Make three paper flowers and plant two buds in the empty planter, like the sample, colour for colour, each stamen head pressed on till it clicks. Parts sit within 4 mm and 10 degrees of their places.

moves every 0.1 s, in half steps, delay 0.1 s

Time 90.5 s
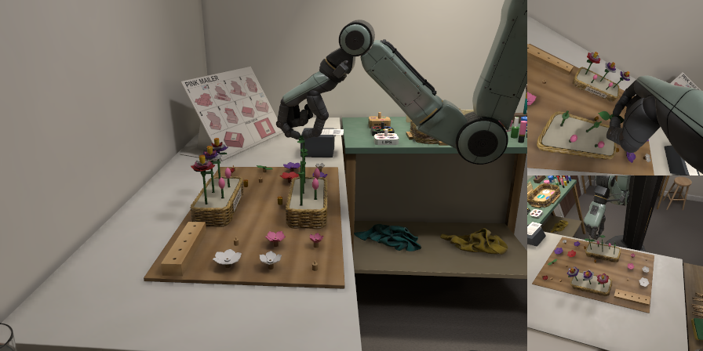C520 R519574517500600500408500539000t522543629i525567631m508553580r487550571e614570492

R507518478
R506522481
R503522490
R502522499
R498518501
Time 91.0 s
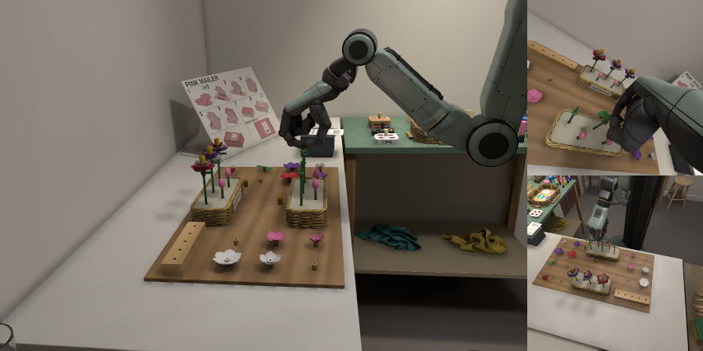C520 R520579513500600500408500539000t522543628i525567631m508553580r487550571e619571490

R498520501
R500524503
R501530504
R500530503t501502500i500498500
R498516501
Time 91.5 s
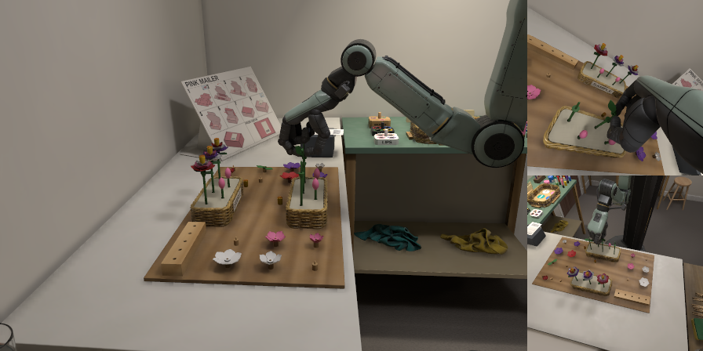C520 R520585514500600499408500539000t522545627i525566630m508553580r487550571e621571490

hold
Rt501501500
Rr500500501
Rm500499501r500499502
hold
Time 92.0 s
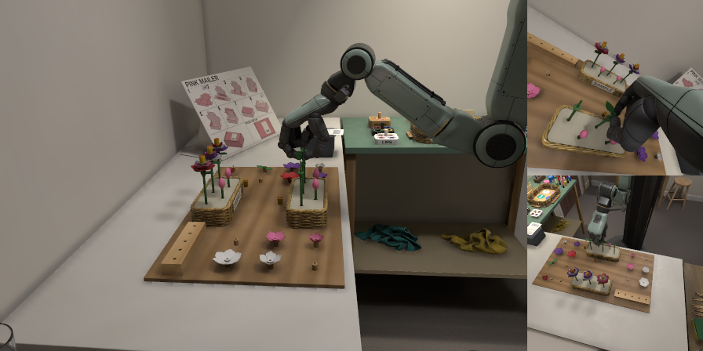C520 R520586514500600500408500539000t523545628i525566630m508553581r487550572e622571490

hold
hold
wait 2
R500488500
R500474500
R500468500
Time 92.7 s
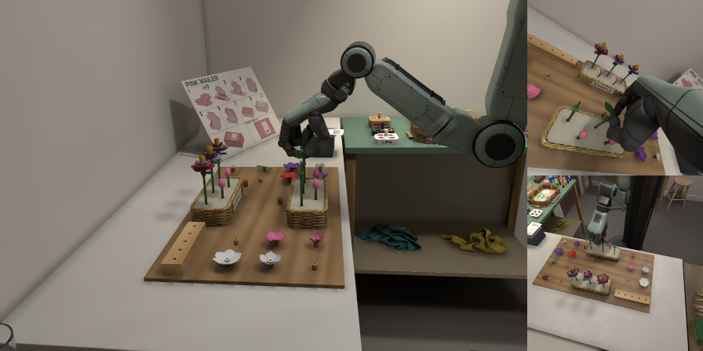C520 R520583514500600500408500539000t523545628i525566630m508552581r487549573e620571490

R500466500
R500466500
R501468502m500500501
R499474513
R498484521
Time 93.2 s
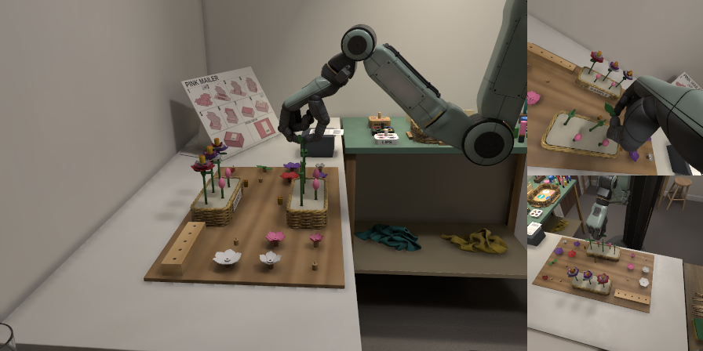C520 R520574515500600500408500539000t523545628i525565630m508552582r487549573e615570492

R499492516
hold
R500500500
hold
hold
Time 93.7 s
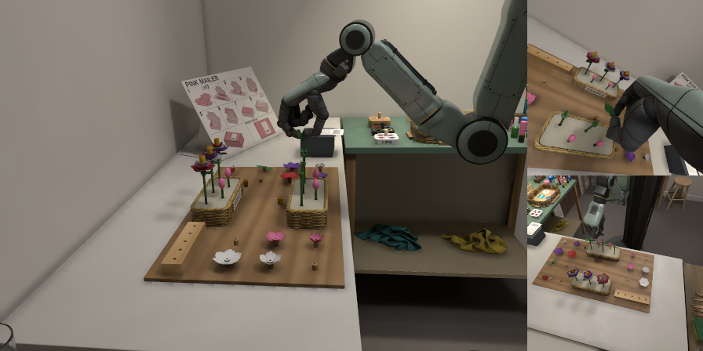C520 R519573517500600500408500539000t523545628i525565630m508552582r487549573e614570493

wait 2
R487502495505512504500
R475504488507526507500t500502499
R469514483507532510500
R467524484507534510500
R468530486507534510500
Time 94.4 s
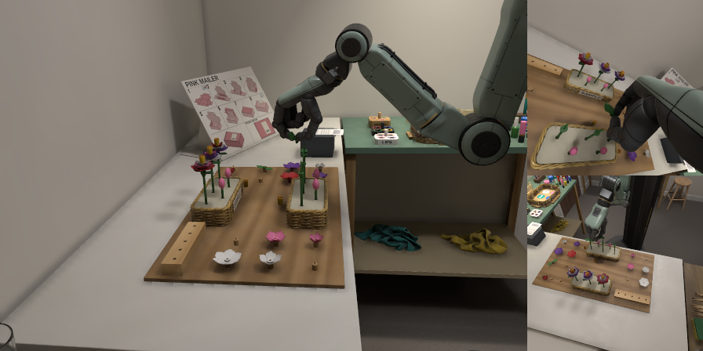C520 R514576515495600505417493556000t523545628i525565630m508552582r487549573e614570489

R470530485508534511500
R472532485508534511500
R472534485507534510500i500498499m500500499
R471536486507534510500r500501499
R472536488507534510500m500501498
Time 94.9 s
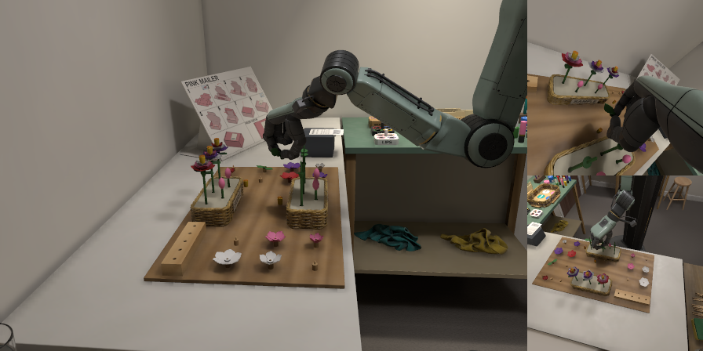C520 R505585512489598514441482579000t523545628i525565630m508552582r487549573e611569485

R475536488507534510500i500498500
R476538487507534510500t500501500
R476538487507534510500
R478540489507534510500t500502500i500498499
R479540491507534510500r500500499
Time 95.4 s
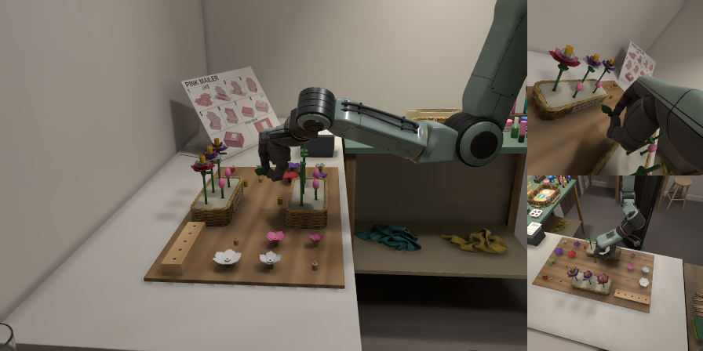C520 R498595509486596525472472592000t523546628i525564630m508553580r487550572e601566481

R480542489507534510500
R483542490507534510500t500502499
R487544492507534510500
R491542494506532508500
R495536496505526507500
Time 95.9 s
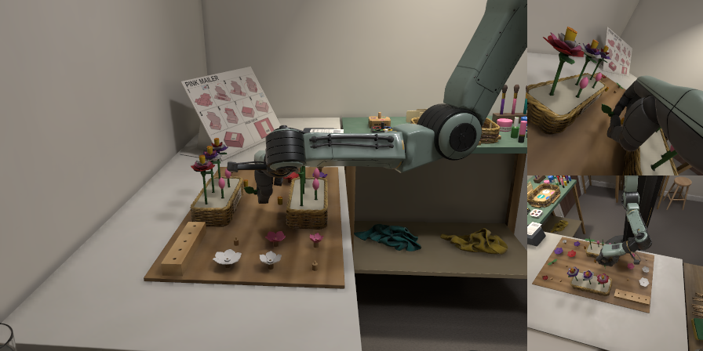C520 R494607507487592536506464593000t523546628i525564630m508553580r487550571e586559476

R497520500503516505500
R500506500
hold
hold
hold
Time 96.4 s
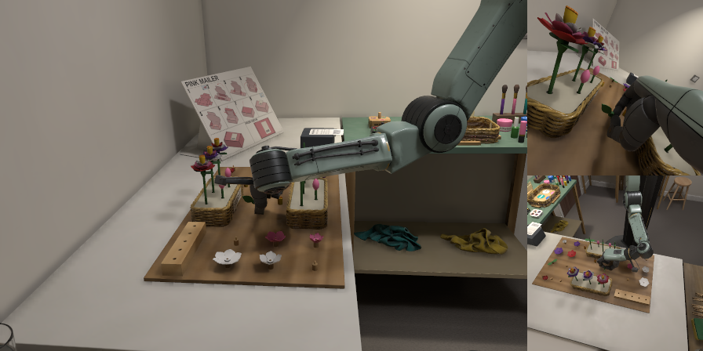C520 R493611507488591540516462591000t523546628i525564630m508553580r487550571e582557474

hold
hold
R502510499504500499500
R504518499510500498500
R504518499509500499500
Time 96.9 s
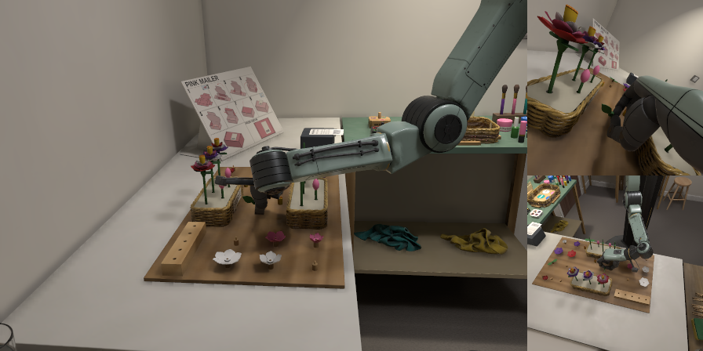C520 R493612507489590542516460590000t523546628i525564630m508553580r487550571e581556474

R502514499506500501500
R500508500
hold
hold
hold
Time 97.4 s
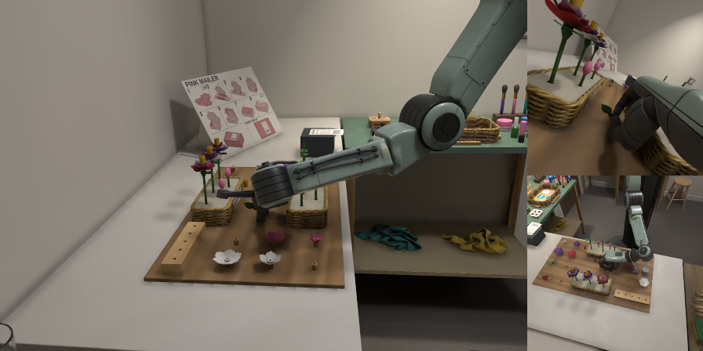C520 R494615507489588545516457589000t523546628i525564630m508553580r487550571e580555473

R500498500t500501500
Rt500500501i500499500
R500498500t500499500i500501500
hold
Rt500499499i500502499
Rt500498500i500502500
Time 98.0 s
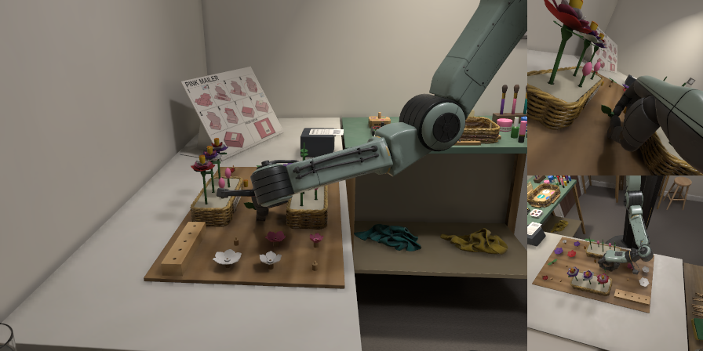C520 R494614507489588545516457589000t522545628i525565630m508553580r487550571e580555473

R499498491t500495500i499505500
R499498484t500494500i499507500m500500503r500499504
R498498480t500496500i499506500m500499506r500499506
R498496480m500499506r500499506
R499488484t500500501m500500506r500499505
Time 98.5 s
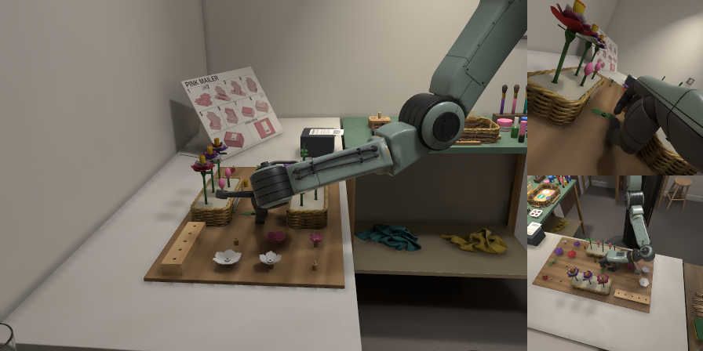C520 R493614503489588545516457589003t522540628i524572630m508553584r487549575e579554471

R499480491499500498500m500500503
R497480500492496496500m500500503
R497486507483490493500r500500501
R497494510479484491500
R495498511476482490500
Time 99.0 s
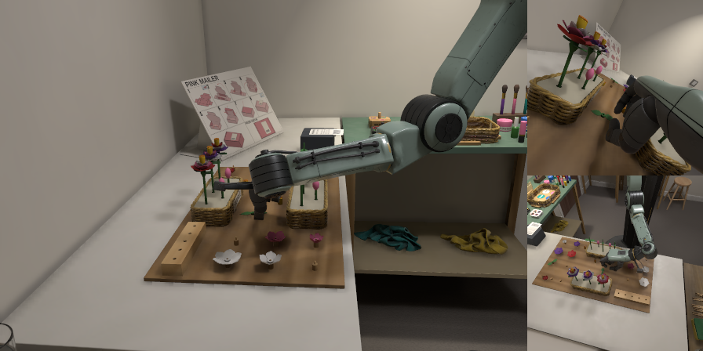C520 R493610502491592537509464593003t522540629i524573630m508552589r487548579e583557474

R495502511474482491500
R495502511474482491500
R495502511475482488500
R495502511475482488500
R497504510476484490500
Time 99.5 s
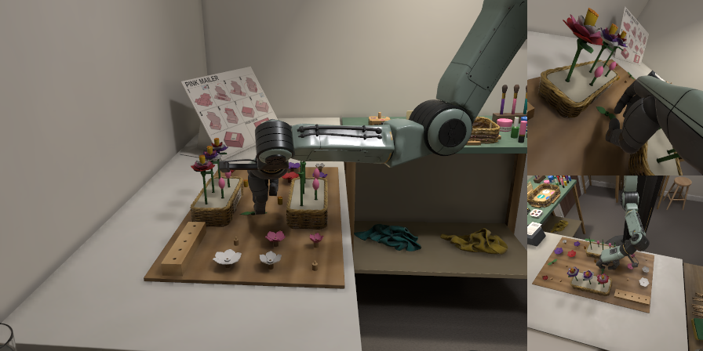C520 R491611503496599512490488599003t522540629i524573630m508552589r487549579e586560480

R496502508480486492500
R496500505488492496500
hold
hold
hold
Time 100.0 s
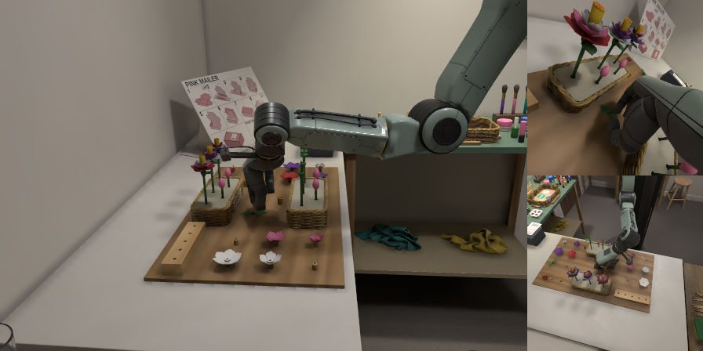C520 R491611504500600499481501598003t522540629i524573630m508552589r487549579e586560483

hold
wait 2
R497496510500508500500
R493492517500516500500
R491498521500520500500
R492506520502518499500
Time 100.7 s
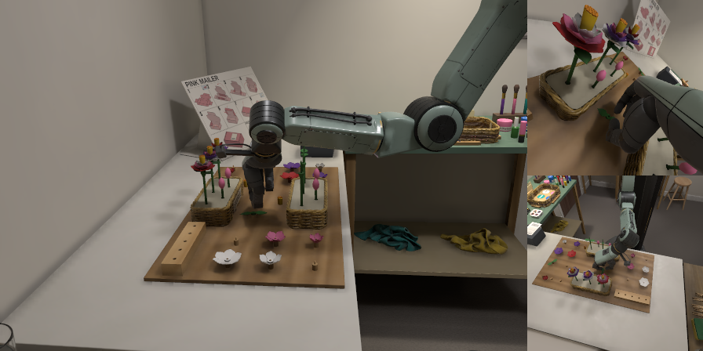C520 R490611507500600499492501600003t522540629i524573630m508552589r487549579e582558483

R496506512502510499500
hold
hold
hold
hold
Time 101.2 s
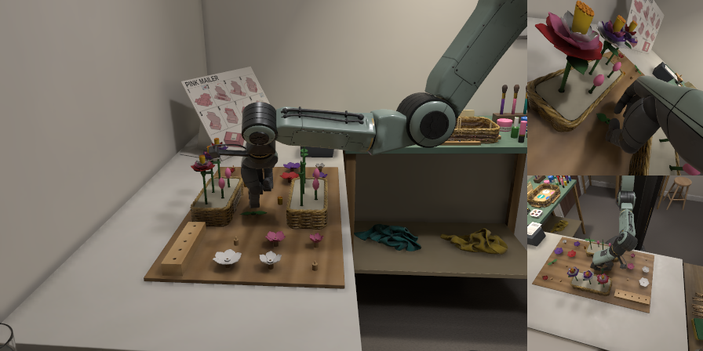C520 R489611509500600500496500600003t522540629i524573630m508552589r487549579e580557484

hold
hold
R500514500500496500500
R501528502500492500500
R501528502
R500520500
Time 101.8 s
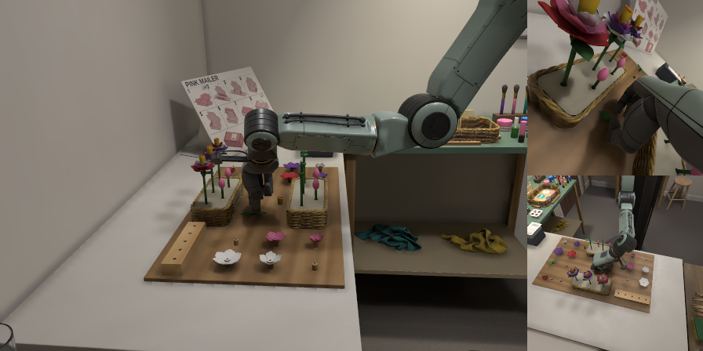C520 R489616509501600500492500600003t522540629i524573630m508552589r487549579e581557484

R500510500
hold
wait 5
Rt500503500i500497501
Rt500505500i501496501
Ri501495500
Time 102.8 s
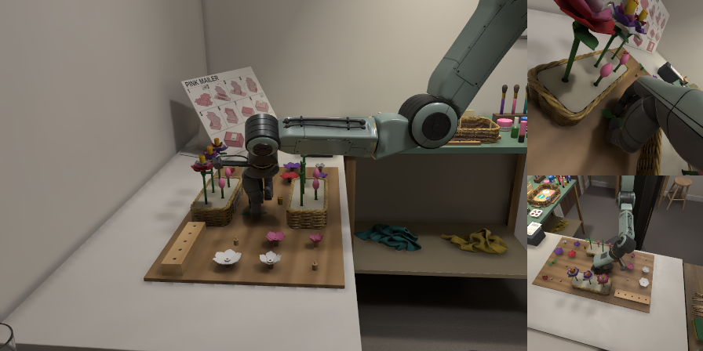C520 R489617509501600500492500600000t522542629i524571631m508552589r487549579e581557484

Rt500504500i501494500
Rt500503500i500494500
Rt500500499i500498499
R500502500t500502497i500498497m500500497r500500497
Rm500499496r500500496
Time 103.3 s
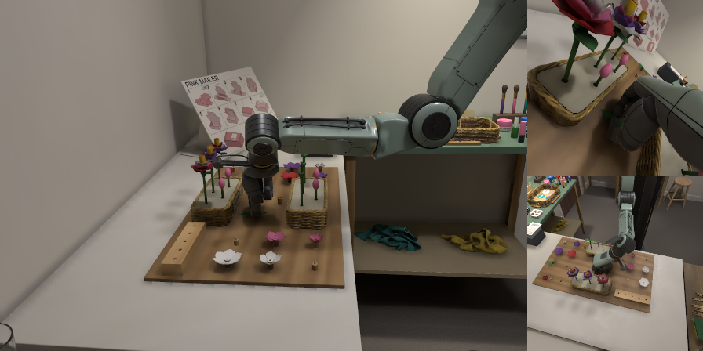C520 R489617509501600500492500600000t522543629i524568631m508552589r487549579e581557484

Rt501505498i501496498
Ri501495499m500500496r500500497
R500494500m500500496r500500497
R500488500
R500482497498496501500m500501497r500501497
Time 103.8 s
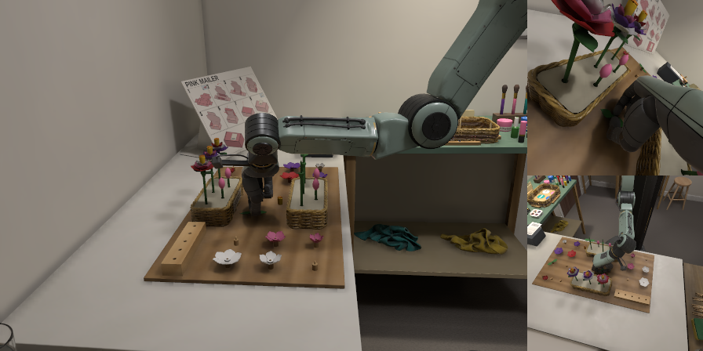C520 R489616509500600500492500600000t522544629i525568632m508552582r487549573e581557484

R501476492495488503500
R502472479493480505500
R504472463489472505500
R503476452487468506500
R504482446487468506500
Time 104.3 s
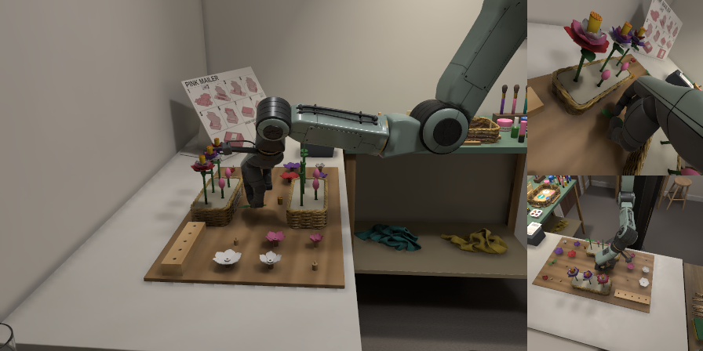C520 R489609501497600492472507596000t522544629i525568632m508553581r487550571e589562484

R503484444487466506500
R501486446487466506500
R502488447486468505500
R501490446486468505500
R503490444487466506500
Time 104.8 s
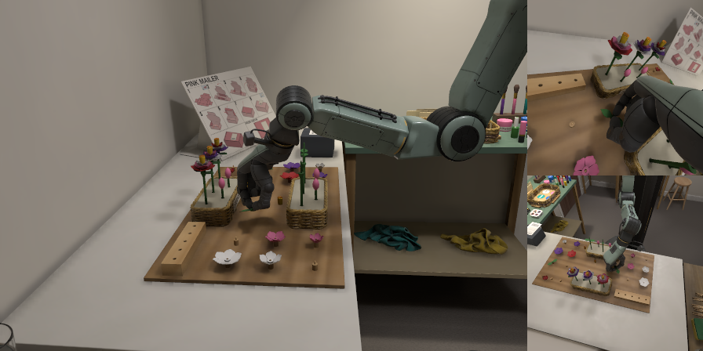C520 R490605485496598479443515581000t522544629i525568632m508553581r487550571e597565483

R503490444486466508500
R503492444486466508500
R500494444487468506500
R501496446486468505500
R500496444486466505500
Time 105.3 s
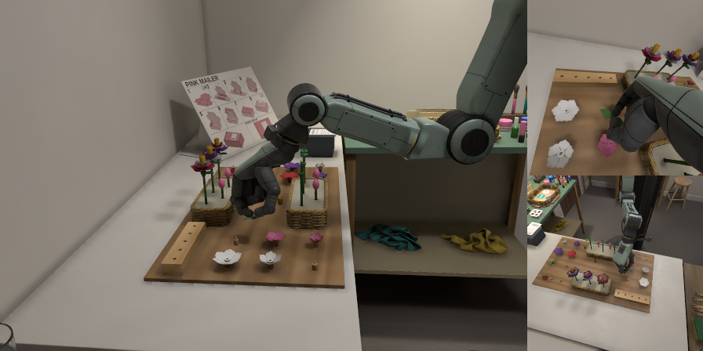C520 R491603469499594467419519556000t522544629i525568632m508553581r487550571e601567483

R501496446487466506500
R503496444486468508500
R501496446485468506500
R500498444486466508500
R500500444487466506500
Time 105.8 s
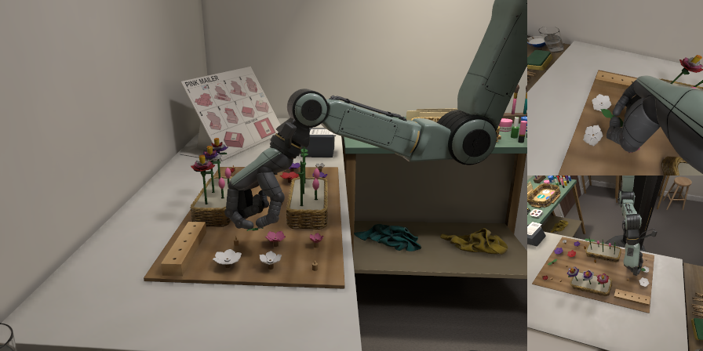C520 R491602453506590457405518525000t522544629i525568632m508553581r487550571e601567483

R500502444486468505500
R497502443485468506500
R500504444486466508500
R500504444487468506500
R500506444486468505500
